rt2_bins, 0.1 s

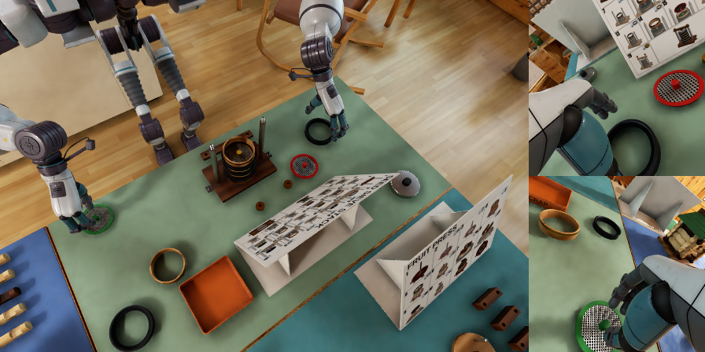R 630 -386 60, 0 0 -100, 93 -36 0, 30, tips 22 33 153, 34 83 155, 9 83 154. L 694 431 60, 0 -1 -100, -98 -18 1, 119, tips 21 14 151, 33 -130 153, 9 -130 154. Base. Camera 1147 -133 937, -37 27 -89, 51 86 5

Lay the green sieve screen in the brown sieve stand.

0 128 130 125 128 128 128 191 128 128 128 128 128 128 128 128 128 128 128 128 128 128 128 0 128 128 128 128 128 128 128 128 128 128 128 128
